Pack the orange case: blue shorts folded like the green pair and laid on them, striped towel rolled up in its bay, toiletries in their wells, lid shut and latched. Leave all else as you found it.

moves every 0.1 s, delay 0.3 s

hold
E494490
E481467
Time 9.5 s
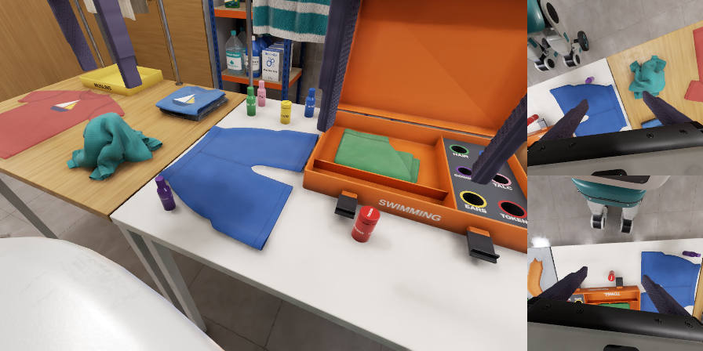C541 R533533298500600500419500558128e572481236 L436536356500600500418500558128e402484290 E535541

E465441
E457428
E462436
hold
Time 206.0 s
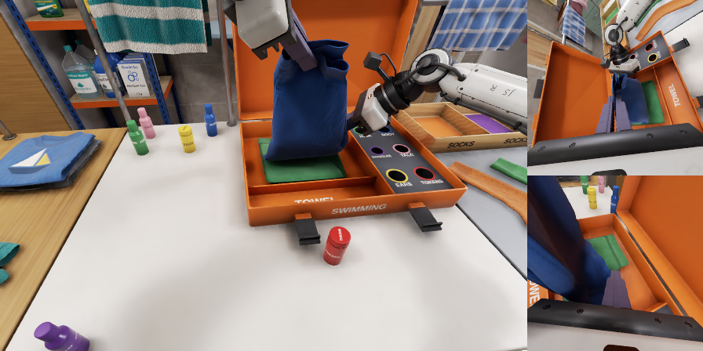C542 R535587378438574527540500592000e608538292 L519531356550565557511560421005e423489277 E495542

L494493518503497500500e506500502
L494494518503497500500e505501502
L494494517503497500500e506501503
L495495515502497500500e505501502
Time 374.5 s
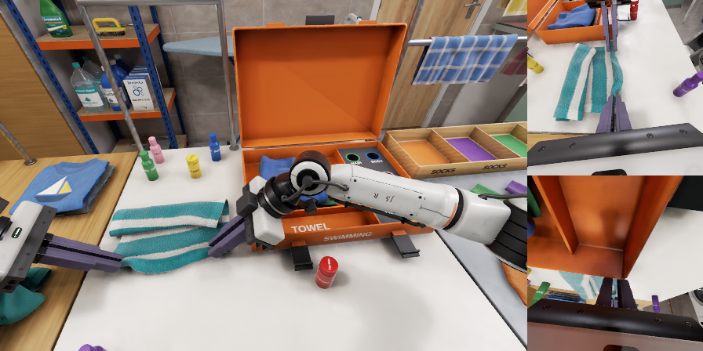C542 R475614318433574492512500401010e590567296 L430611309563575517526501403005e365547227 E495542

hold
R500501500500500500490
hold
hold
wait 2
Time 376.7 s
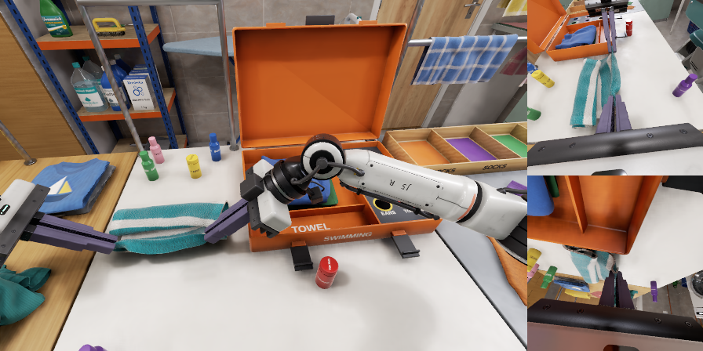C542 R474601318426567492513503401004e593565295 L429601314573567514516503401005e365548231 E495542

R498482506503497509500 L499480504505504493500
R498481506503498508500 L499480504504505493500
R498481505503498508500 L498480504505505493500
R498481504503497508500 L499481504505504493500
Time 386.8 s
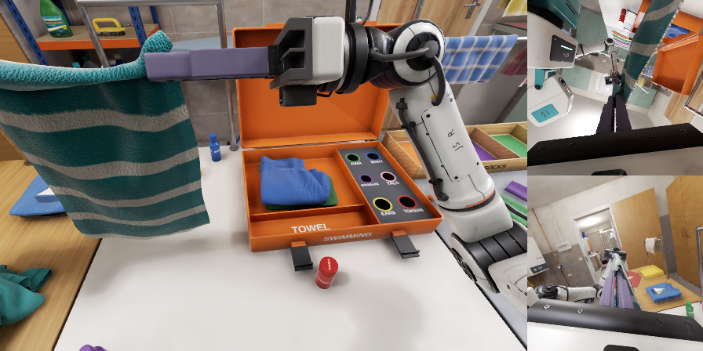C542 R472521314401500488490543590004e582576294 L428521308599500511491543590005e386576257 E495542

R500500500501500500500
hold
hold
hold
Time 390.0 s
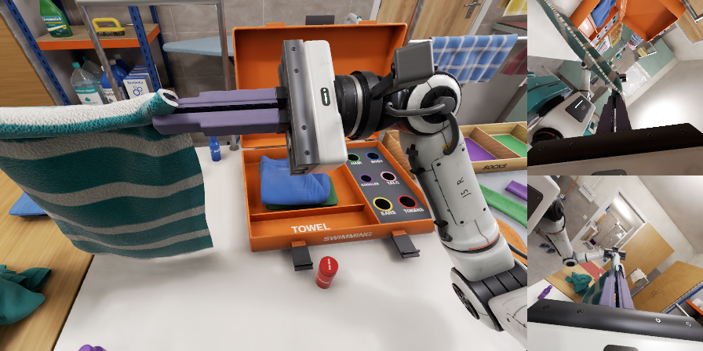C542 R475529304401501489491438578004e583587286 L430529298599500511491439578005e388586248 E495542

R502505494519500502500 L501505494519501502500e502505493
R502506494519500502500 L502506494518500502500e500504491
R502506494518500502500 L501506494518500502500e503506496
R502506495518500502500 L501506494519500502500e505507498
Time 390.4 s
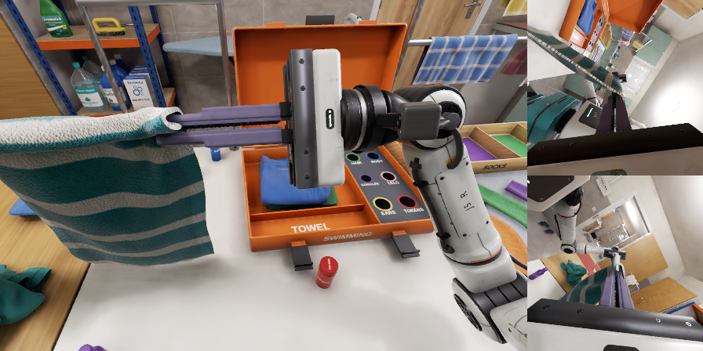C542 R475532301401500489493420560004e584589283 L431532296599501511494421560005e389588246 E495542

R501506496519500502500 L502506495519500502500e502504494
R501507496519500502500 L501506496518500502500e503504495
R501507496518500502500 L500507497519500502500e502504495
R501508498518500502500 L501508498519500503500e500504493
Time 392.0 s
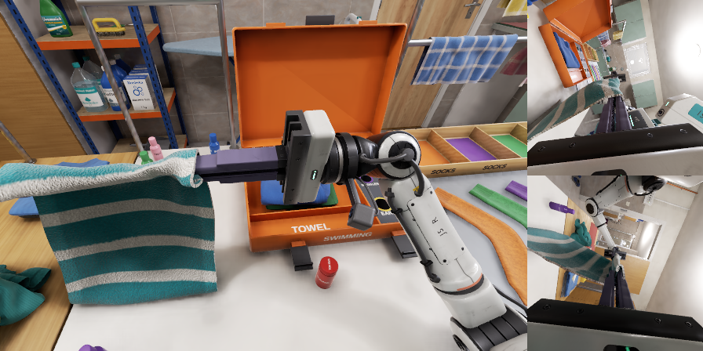C542 R475550309401500489501401487004e582598274 L431550303599500511501401488005e394594243 E495542

R498515516499501496500 L498515516499499504500e488490498
R498515515499501496500 L498515515498499504500e492492502
R499516516499500496500 L498516516498499503500e498494506
R499516516499500496500 L498516516499499503500e500495509
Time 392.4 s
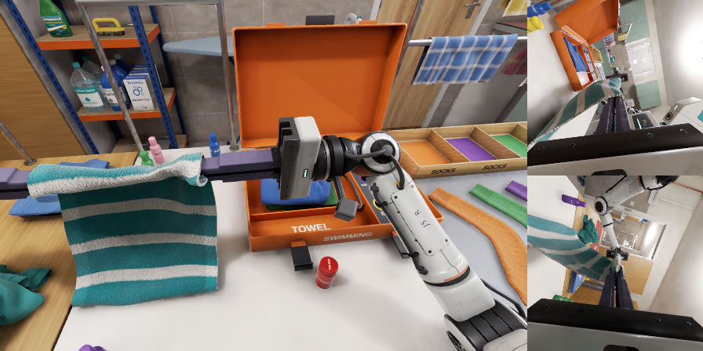C542 R474558317401503489498401487004e580598275 L430558311599504511505401488005e393592246 E495542

R498516515499500496500 L498516515499500504500
R498516515500501496500 L498515515498500504500
R499515516500501496500 L498515516498499504500
R499515516499500496500 L499516516498499504500
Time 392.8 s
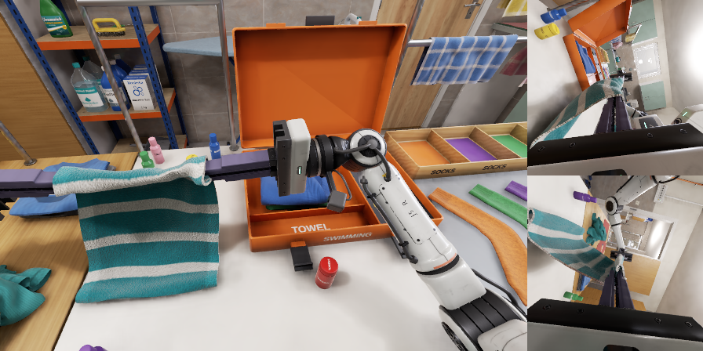C542 R474565324401509489492401489004e579596278 L429565318599508511509401491005e391589248 E495542

R498514514499500497500 L499515514498500504500
R499509508 L499509508
R500503503500501499500
hold
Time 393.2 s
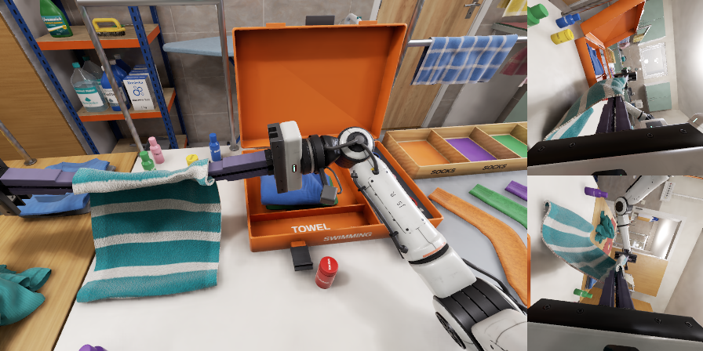C542 R473571330401513489488401490004e577594281 L428571324599513511514401493005e392587253 E495542

R500500500500500499500
hold
hold
hold
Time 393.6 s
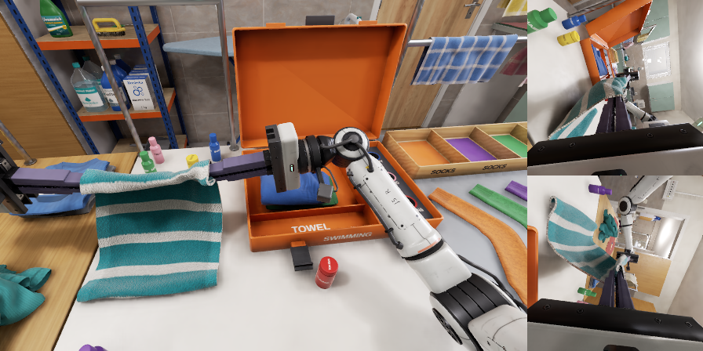C542 R473574333402515490486401491004e576593282 L428574327598516511517402494005e392586255 E495542

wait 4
R500507506499500496500 L499507507498499504500
R499514513499501492500 L498514513497499508500
R498516515499501491500 L498516515497499509500
R498516514499501491500 L498516515496499509500
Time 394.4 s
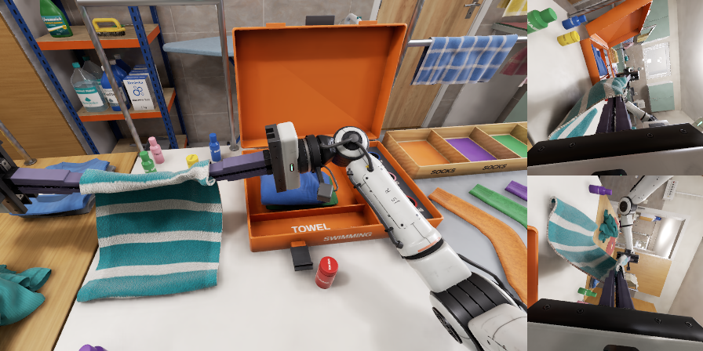C542 R473574333402516490484402491004e576593282 L428574328598517511517402495005e392586255 E495542

R499516514499501490500 L498516514496498509500
R499516513498501490500 L498516513497498509500
R499515512498501491500 L498516512497499509500
R499515512499501491500 L498516512496499509500
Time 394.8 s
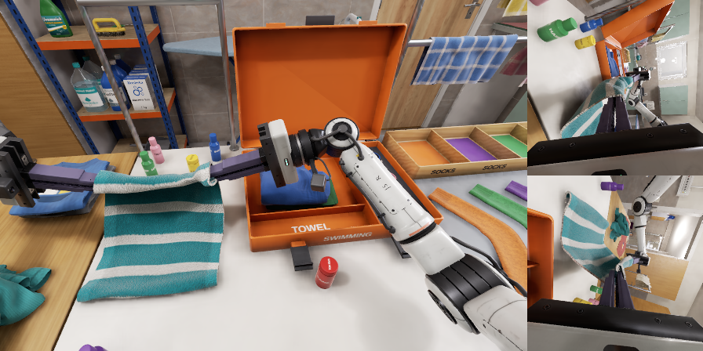C542 R472582340405529490472404493004e575589287 L427581334595529510529404501005e392581260 E495542

R500515512499502491500 L498515512496499509500
R500515511498502491500 L498515511497499509500
R500515510499501491500 L498515510497498509500
R499514510499501492500 L498515510497498508500
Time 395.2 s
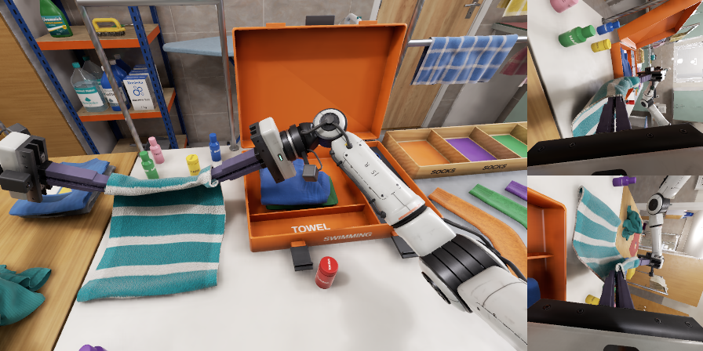C542 R471588345410541490459409496004e572583291 L427589339590542510541409506005e392578264 E495542

R499515509499502492500 L498514509497498507500
R500515509499502492500 L498514509497498507500
R500514509499502492500 L499514509497498508500
R500514509499502492500 L499514509498498508500
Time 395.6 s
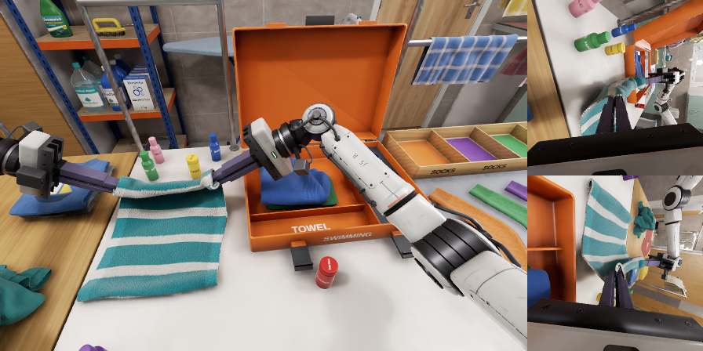C542 R471595350415552491448415499004e569579295 L426595344585552509551415511005e394574268 E495542

R500514508499502492500 L498514508498498507500
R500514507499502492500 L498514508497498507500
R499513507499502492500 L498514507497498508500
R500514507499502492500 L499513506497498508500
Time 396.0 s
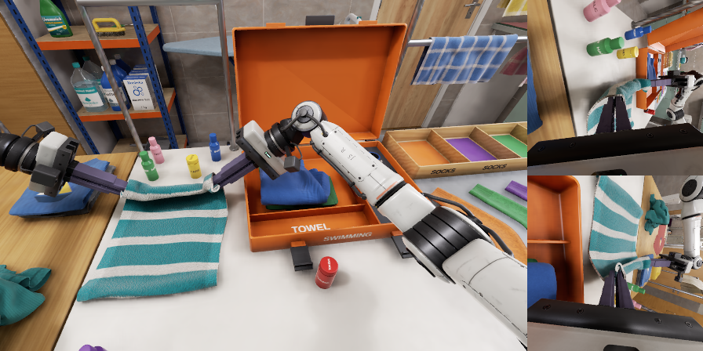C542 R471602354421561492438421502004e566575298 L426602348578562509560421516005e395572271 E495542

R500513507499502492500 L499513506497498507500
R500512506499502493500 L498513506497499507500
R501507503 L498508503498499505500
R501503501500500498500
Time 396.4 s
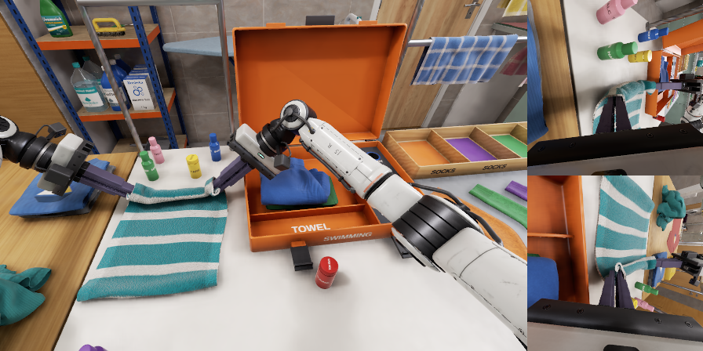C542 R470608357429570493430429505004e561571300 L425607351571570508567429521005e397571273 E495542

hold
hold
R501501501499501498500 L499501501499499502500
R501502502499502497500 L500502503498499503500
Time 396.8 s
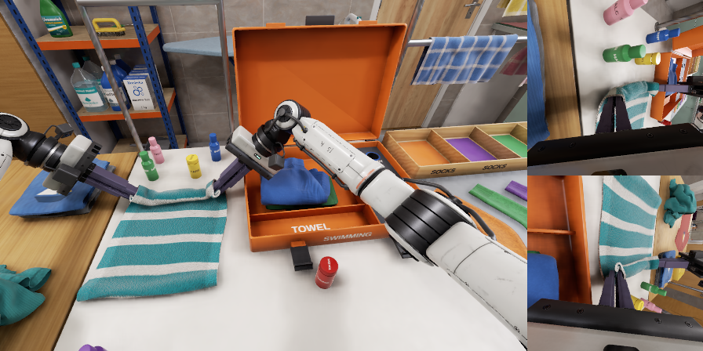C542 R470610358432573493427432506004e558569301 L425610352567573508570433524005e398570275 E495542

R500502502499502496500 L500503503498499503500
R500502502499502496500 L499503502498498503500
R500502502499502496500 L498501502498498504500
R501502502499502497500 L499501502499498503510
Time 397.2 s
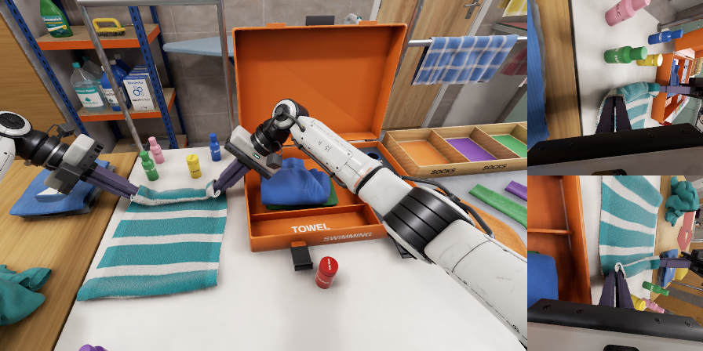C542 R470611358434575493425434508004e557568301 L425611353566575507572435525005e399569276 E495542

R501501502 L499501501499499502503
L499501500499500501505
R501500500500500499500 L499500500
R501500500
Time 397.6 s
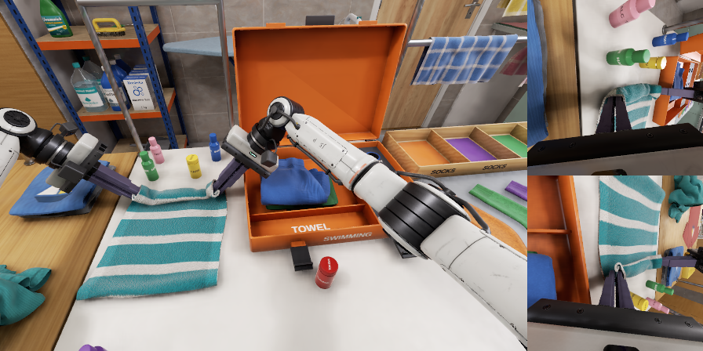C542 R470612359437577494423438511004e555566301 L425612354563577507573438528005e399569276 E495542

L500499500500500500494
hold
hold
hold
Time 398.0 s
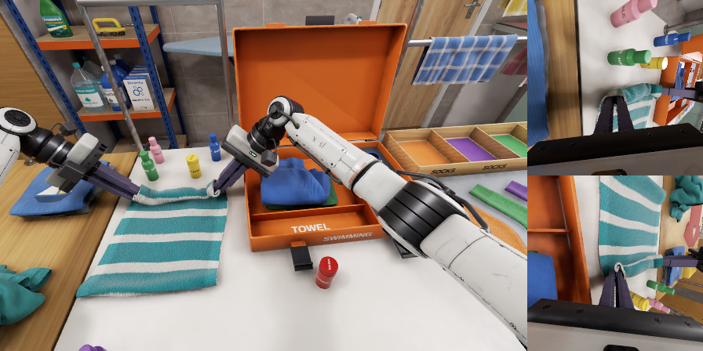C542 R470612359437578494422438511004e555566302 L424612354562578507573439529009e400569277 E495542

hold
hold
L498499500499498501500
L496498499499496501500
L494496499498496500500
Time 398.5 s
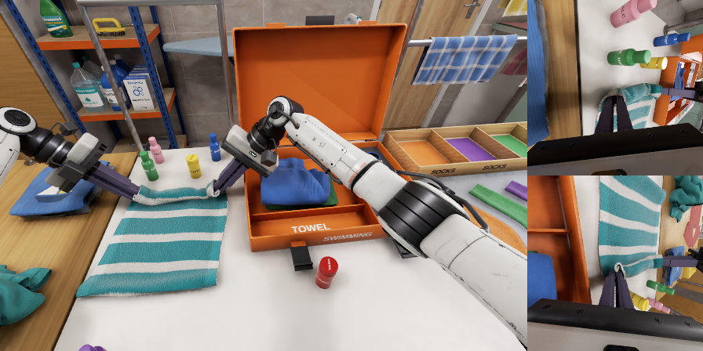C542 R470612359437578494422438511004e555566302 L425612354562578507573439529007e400568277 E495542

L492494499498496500505
L491493498498496501500
L490494497498496501500
L489493498497495500500
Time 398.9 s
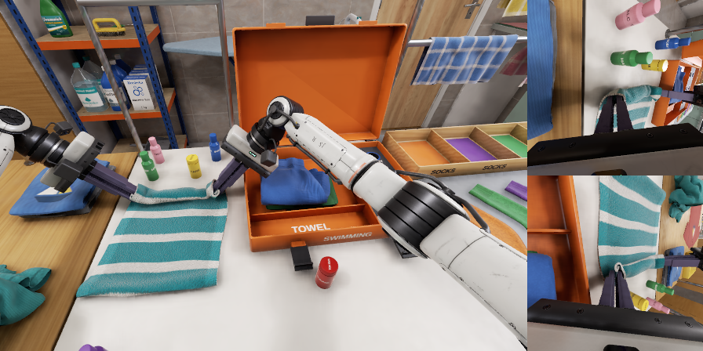C542 R470612359437578494422438511004e555566302 L423611353562578508572440533008e399569276 E495542

L490493498496494499496
L490493498496494499497
L490493498497493500500
L489492498497493500500
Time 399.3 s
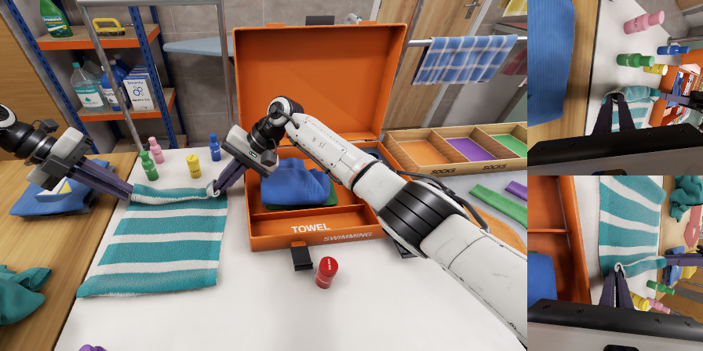C542 R470612359437578494422438511004e555566302 L418607353561579510570442542012e396568275 E495542

L489493497496494499500
L493495498
L498499500499499500500
L500500500
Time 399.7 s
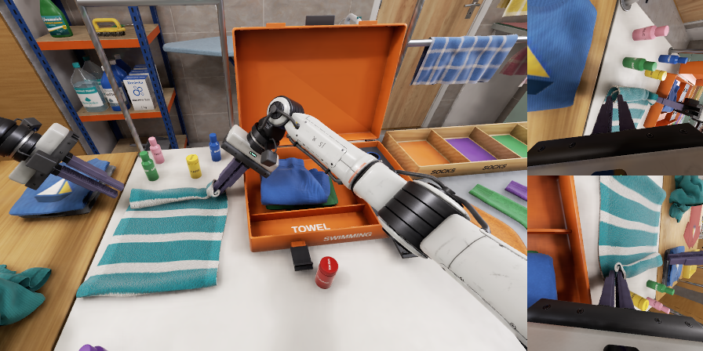C542 R470612359437578494422438511004e555566302 L413604352560579512564444552012e394567273 E495542

hold
hold
hold
L500501501496493499500
L500501501490486497505
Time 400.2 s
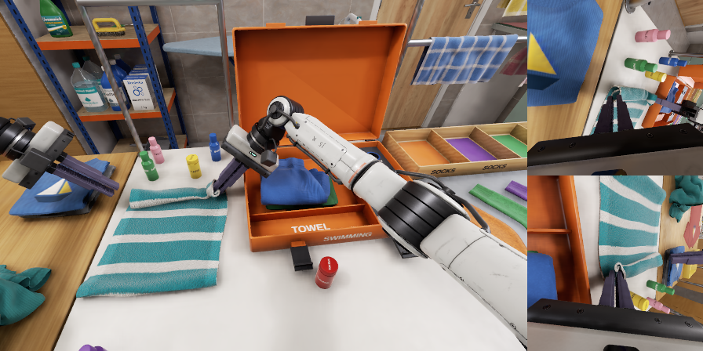C542 R470612359437578494422438511004e555566302 L412603351560579511563444554009e394566273 E495542

L500501500488484496500
L500500500487483496504
L500501500486482496500
L500501501485481495500
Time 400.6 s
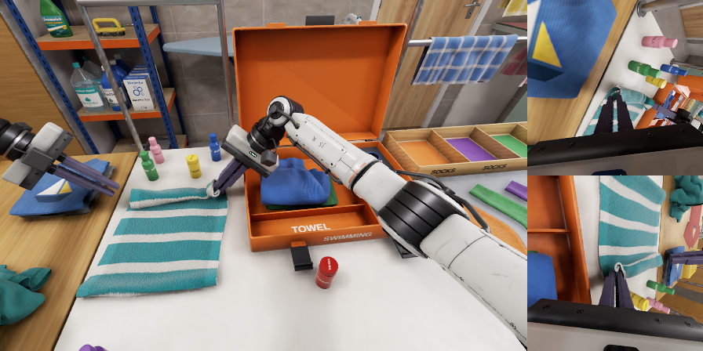C542 R470612359437578494422438511004e555566302 L412603351561578512553448567009e394566273 E495542

L500501501482478495500
L500501501481476494503
L500501501479474494500
L500502501477472493505
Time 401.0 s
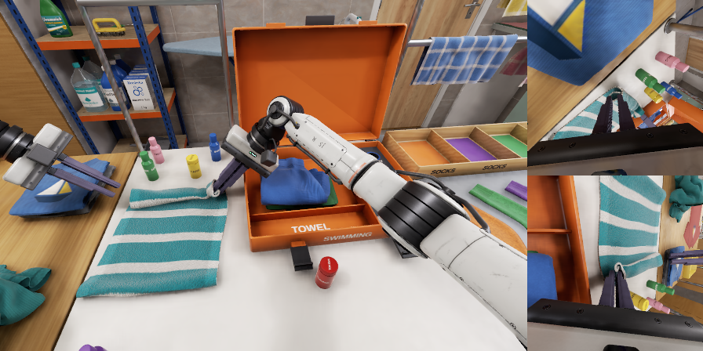C542 R470612359437578494422438511004e555566302 L412604352563577513526464589013e394566273 E495542

L500501501475470492500
L500502500473469492507e498499500
L500501501471467491500
L499501501469465491500
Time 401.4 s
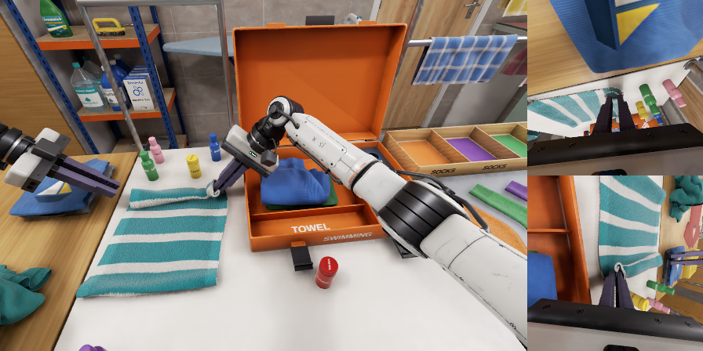C542 R470612359437578494422438511004e555566302 L412604352565575514484496599017e395567274 E495542

L500502501467465490500
L500502501467465490505
L500501501467465490500
L500502501466465490500
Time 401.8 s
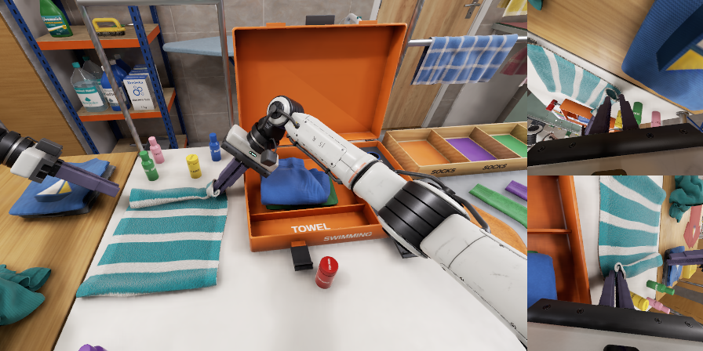C542 R470612359437578494422438511004e555566302 L412605352568572515441542569020e395567274 E495542

L499502501466466489500
L500501501467467489504
L500501501468468490500
L500502501469470491500
